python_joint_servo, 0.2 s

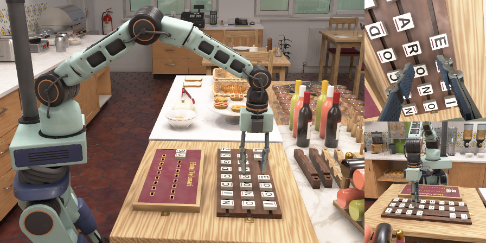R joints 29 52 15 70 -13 60 -86, 604 -225 73, -1 0 -100, 95 -30 -1, 47. Torso joints 403. Base. Camera 131 -1329 629, 21 92 -33, 97 -22 -1
arm.servo_j([0.515, 0.911, 0.254, 1.225, -0.234, 1.043, -1.503])
arm.gripper.move(0.047)
torso.move(0.403)
base.move(0.000, 0.000, 0.000)

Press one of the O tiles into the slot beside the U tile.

arm.servo_j([0.522, 1.001, 0.249, 1.070, -0.242, 1.095, -1.544])
